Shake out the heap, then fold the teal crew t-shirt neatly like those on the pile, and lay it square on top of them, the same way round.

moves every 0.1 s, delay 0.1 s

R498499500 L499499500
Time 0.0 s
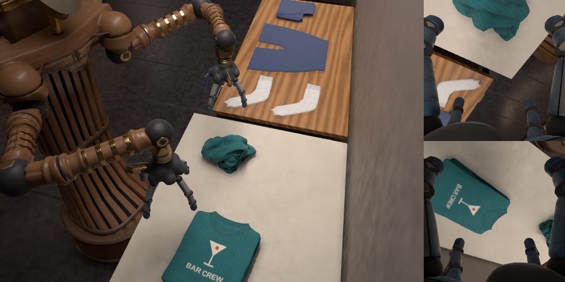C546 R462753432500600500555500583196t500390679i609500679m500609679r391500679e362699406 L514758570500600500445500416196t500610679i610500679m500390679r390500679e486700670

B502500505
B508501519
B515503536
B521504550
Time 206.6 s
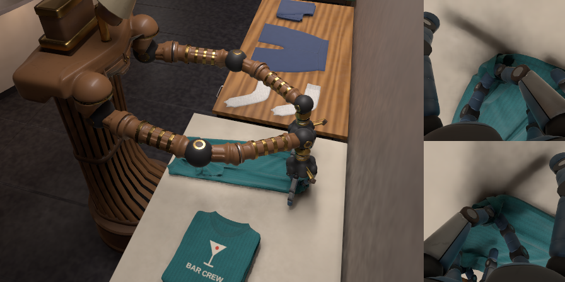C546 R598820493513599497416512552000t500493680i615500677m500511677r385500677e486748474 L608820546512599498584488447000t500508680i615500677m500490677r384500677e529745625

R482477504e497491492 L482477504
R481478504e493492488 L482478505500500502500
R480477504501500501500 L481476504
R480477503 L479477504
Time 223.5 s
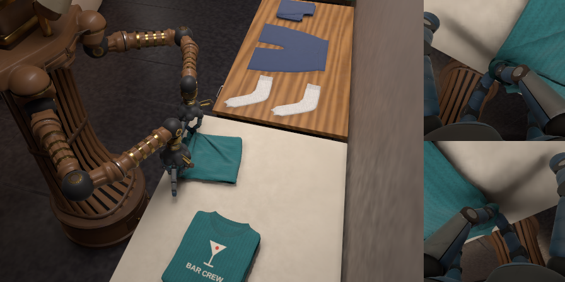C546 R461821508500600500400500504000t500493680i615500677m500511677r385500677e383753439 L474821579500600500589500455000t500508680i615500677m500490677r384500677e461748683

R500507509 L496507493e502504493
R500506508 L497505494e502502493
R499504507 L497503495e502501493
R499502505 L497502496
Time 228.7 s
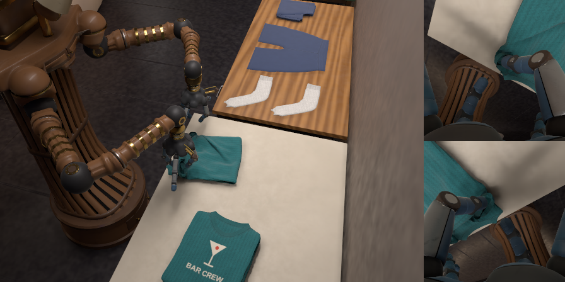C546 R466801505500600500401500512040t500470679i646500658m500530679r354500658e385742440 L480801581500600500588500452041t500530679i645500658m500470679r354500657e461736684

Lt500504502i499500501m500496502r502500502
Lt500523506i491500507m500477506r510500508
Lt500547507i478500515m500449507r523500516
Lt500563501i469500518m500434501r531500519
Lt500554495i473500514m500441494r527500514
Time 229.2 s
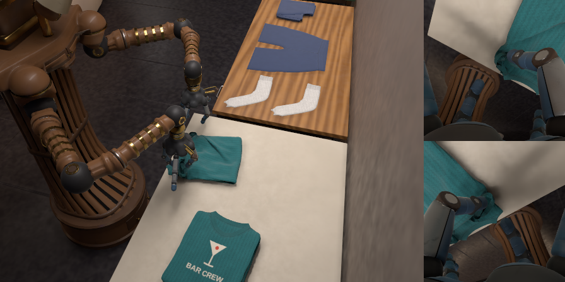C546 R466801505500600500401500512040t500470679i646500658m500530679r354500658e385741440 L480801581500600500588500452083t500552685i637500665m500450685r363500665e461736684

Lt500535492
Lt500517495
Lm500494498
hold
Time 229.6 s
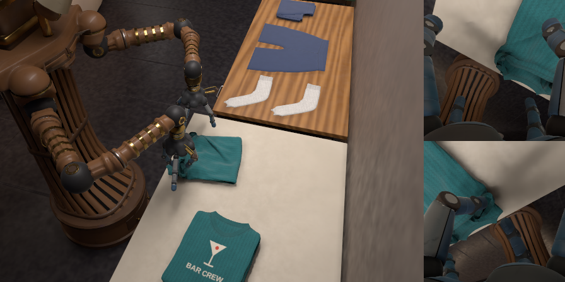C546 R466801505500600500401500512040t500470679i646500658m500530679r354500658e385741440 L480801581500600500588500452196t500608679i611500679m500393680r389500678e461736684

Rm500501500
Rt500489504i495500504m500512504r505500504
Rt500467507i484500512m500537507r516500512 Lt500499500
Rt500439505i472500518m500563504r528500518
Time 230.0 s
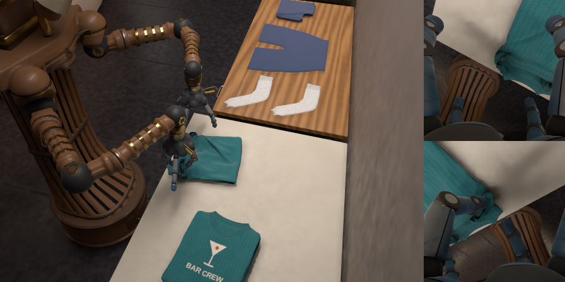C546 R466801505500600500401500512044t500468680i645500658m500532680r355500659e385741440 L480801581500600500588500452196t500610679i610500679m500390679r389500678e461736684

Rt500441499i470500517m500567497r530500517
Rt500453493i477500511m500548493r522500511
Ri488500505
Rt500488496
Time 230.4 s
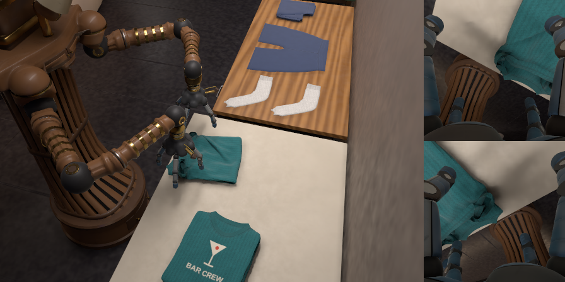C546 R466801505500600500401500512180t500402683i614500677m500601682r386500678e385741440 L480801581500600500588500452196t500609679i610500679m500390679r389500678e461736684

hold
Rr501500500
R498499499500501500500t500512500i495500500m500496499r506500500 L500499499500499500500t500495500i495500500m500505500r506500500
R494498496500503499500t500513500i489500500m500490499r511500500 L502497497500497500500t500489500i489500500m500511500r512500500
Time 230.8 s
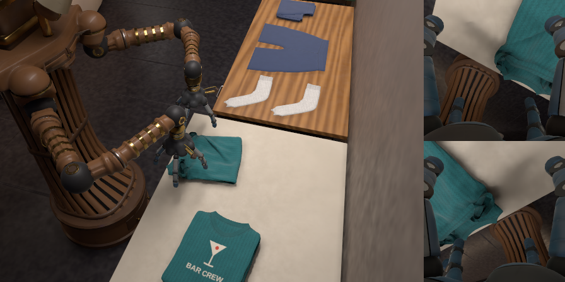C546 R466801505500600500401500512196t500390679i610500679m500609679r390500679e385741440 L480801581500600500588500452196t500609679i610500679m500390679r389500678e461736684

R488496492500505498500t500511500i489500500m500489500r511500500 L505494494500494500500t500488500i489500500m500511500r512500500
R482495488500508497500t500504500m500494500 L508492490500490500500t500491500i489500500m500511500r512500500
R478496485500510497500t500502501i493500502m500492502r507500502 L510492487500487500500t500494500i490500500m500510500r505500500
R476496484500511497500t500494500i499500500m500499500r500500499 L510493484500486500500t500495500i496500500m500504500r505500500
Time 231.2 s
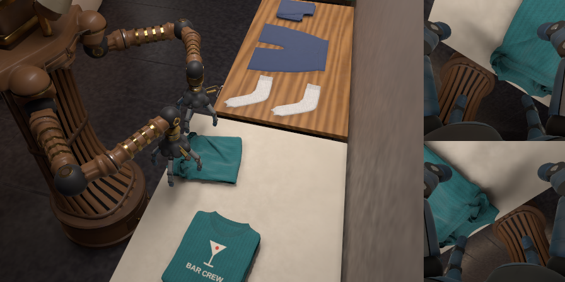C546 R462800501503600500402503520176t500403679i598500679m500598679r402500679e379742436 L482799578500600500592500461175t500597679i598500679m500403679r403500679e462735680

R476496484500511496500t500499499i497500499m500497499r502500499 L510494484500486499500t500495500i496500500m500504500r505500500
R477497486500511496500t500502499e471501487 L510495483500485499500t500503500i496500500m500504500r506500500e504494480
R477499489500511496500t500508501i493500501m500492501r508500501e475501490 L510496483500485499500t500494502i482500501m500519501r519500502
R479499491500511496500t500518502i477500502m500476502r524500502e476502491 L510497483500485500500t500499500i499500500m500501500r501500500
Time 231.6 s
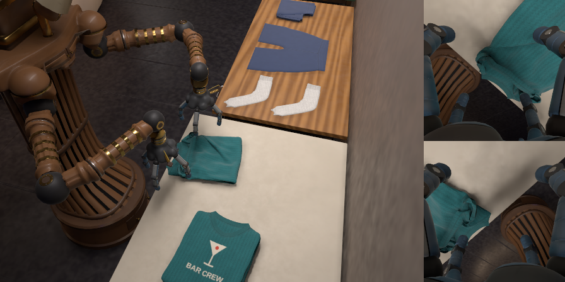C546 R452799494510600499407510537173t500402679i594500679m500594679r405500679e365743429 L487797571500600500599500483163t500592679i591500679m500409679r410500679e464733672

R481499493501511496500t500501500i501500500m500501500r499500500 L509499482499485500500t500494500i494500500m500506500r506500500
R482500494502511496500t500496499r493500499 L508499482499485499500t500501499i508500499m500491499r492500499
R482502496504511496500 L507501482500485499500
R482503496504510495500 L507503481500486499500
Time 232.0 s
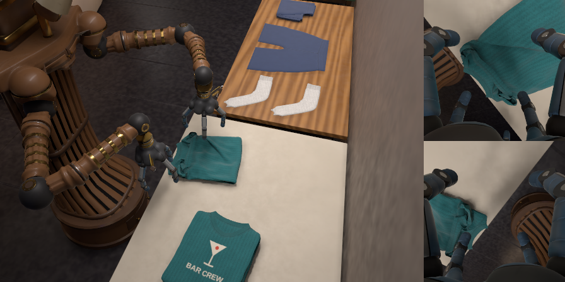C546 R443799490516599498416515552160t500409680i589500680m500588680r411500680e353745425 L492796562499600500600501507153t500588680i584500680m500416680r416500679e465733663

R483505496504510495500 L506506480500486499500e502502477
R484507498504511495500 L505509479499485499500e502502475
R485509499503511495500 L505511479499485500500r499500500
R485511499504510496500 L505513479500485500500
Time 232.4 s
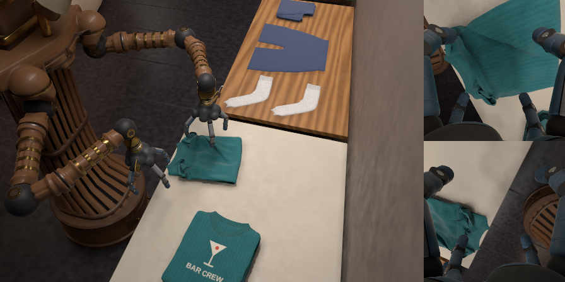C546 R436801488524597501428518567169t500405679i594500679m500594679r405500679e340751422 L495799552500600500596500530160t500590679i590500679m500410679r411500679e466733653

R486510500504510496500 L504514479500486499500
R487510501503510495500 L503515479499487499500
R490509502502508496500 L502512483499488499500
R493507502502505497500 L501509488499492499500
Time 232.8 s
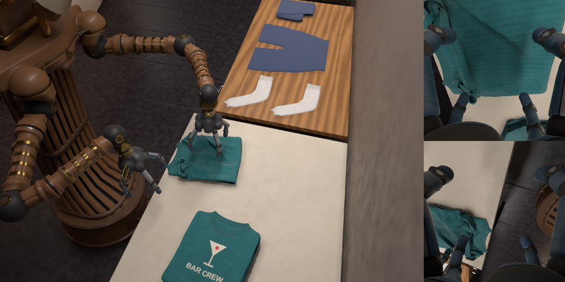C546 R430806488532595502441518578169t500405679i594500679m500594679r405500679e329760422 L497806542499600500586500550161t500590679i590500679m500410679r411500679e466737642

R496504502501503498500 L500505493499496499500
hold
L499499501
L499499502500500500500
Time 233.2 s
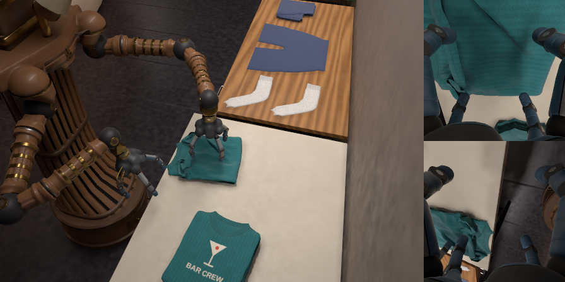C546 R429809488535594501446519582169t500405679i594500679m500594679r405500679e325764423 L498809538500600500582500557161t500590679i590500679m500410679r411500679e466739638

hold
R499499501 L499500501
L500503501e500500495
L500506501e500502495
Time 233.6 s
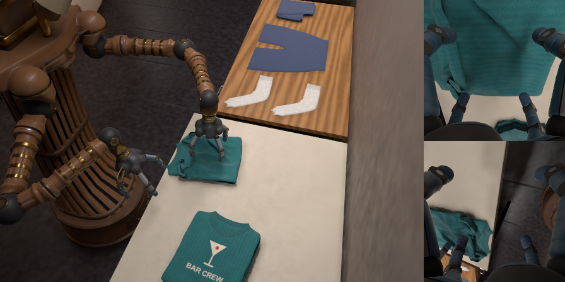C546 R429809488535594501446519582169t500405679i594500679m500594679r405500679e325763423 L498809538500600500582500557161t500590679i590500679m500410679r411500679e466739638

L501509501e500506496
L501513501e500508496
L501515501
L501515501
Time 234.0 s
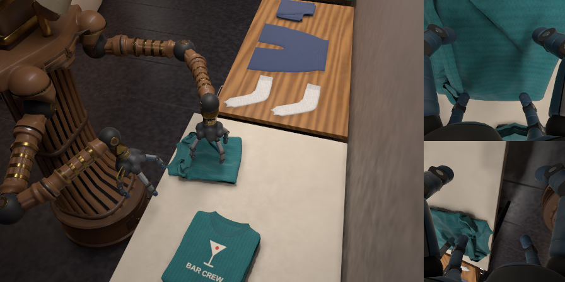C546 R429809488535594501446519582169t500405679i594500679m500594679r405500679e325763423 L498814538500600500582500557161t500590679i590500679m500410679r411500679e466740638

L501515500
L501515500
L501515501
L501515502
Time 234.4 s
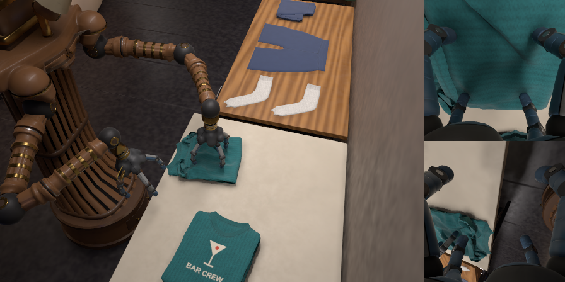C546 R429809488535594501446519582169t500405679i594500679m500594679r405500679e325763423 L499821538500600500582500557161t500590679i590500679m500410679r411500679e466745637

L501514501
L501511501e499505497
L501508501e499503497
L501505501e499504497
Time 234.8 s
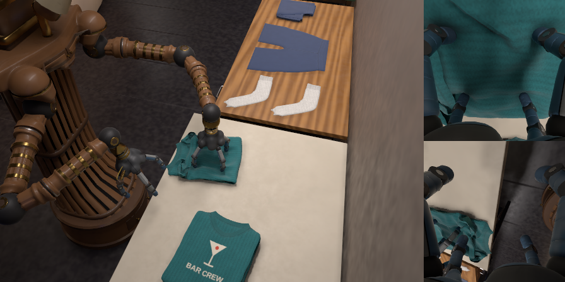C546 R428809488535594501446519582169t500405679i594500679m500594679r405500679e325763423 L500827538500600500582500557161t500590679i590500679m500410679r411500679e465748637

Lm500501500e499504497
Lt500499499m499501500
hold
Lm499502501
Li499501500r498501500
L499503502
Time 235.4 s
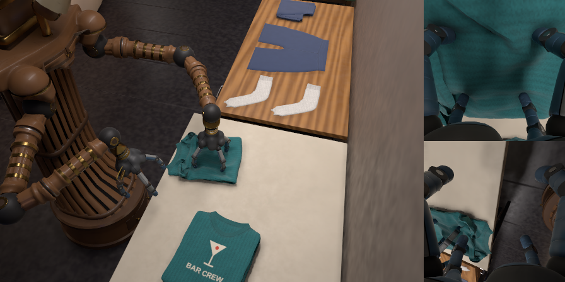C546 R428809488535594501446519582169t500405679i594500679m500594679r405500679e325763423 L500827538500600499582501557161t500590678i590500679m500409678r411500679e465749637

L498503502
L496503502i499501500
L492503503
L489503504501501499500t500500501i499500500m500502500
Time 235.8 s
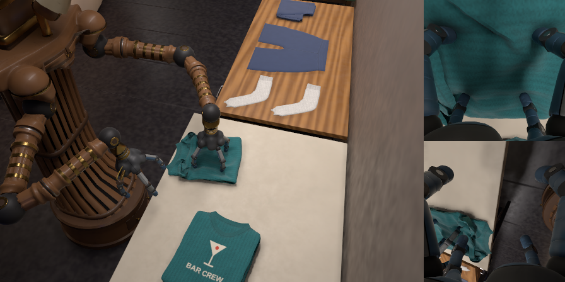C546 R429809488535594501446519582169t500405679i594500679m500594679r405500679e325763423 L499827538500600499582501557160t500590678i589501679m499411679r409501679e465749637

L488503504501502500500m501501500
L487503503501502500500m502500500r501499500
L487503503i501499500
L487503504501501500500m503498500r502499499e500500502
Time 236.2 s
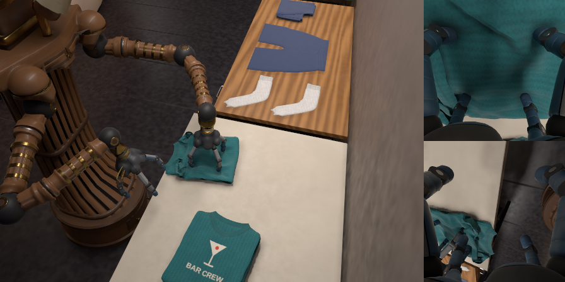C546 R429809488535594501446519582169t500405679i594500679m500594679r405500679e325763423 L495827539500600499583501556159t500591679i588501679m498412679r408501679e466749640

L488503504501502500500t500498500r502499500e500499502
L487503504m503498500r503499500
L487503504501502500500i502499501
L487503504m503498501
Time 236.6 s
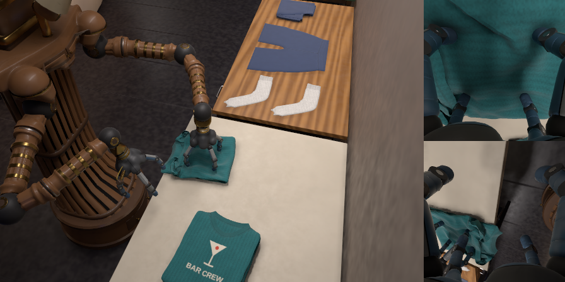C546 R429809488535594501446519582169t500405679i594500679m500594679r405500679e325763423 L490827540500600499584500554159t500590679i589500679m499411679r409501678e466749642

L487503504r502499501
L487503503501502500500i501499500
L487503504m502498500r502499501
L487503504
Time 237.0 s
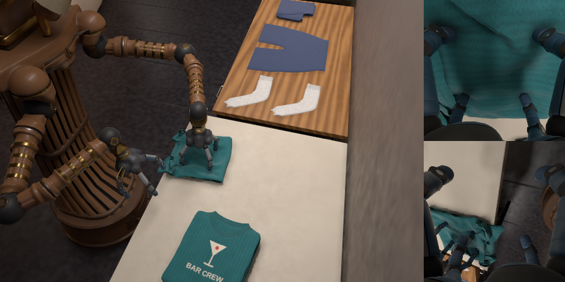C546 R428809488535594501446519582169t500405679i594500679m500594679r405500679e325763423 L485827541500600499585500552160t500590679i590500679m500410679r410500679e466749644

L487503504501502500500r502499501e500499500
L487503504
L487503504
L487503503501502500500m501500500
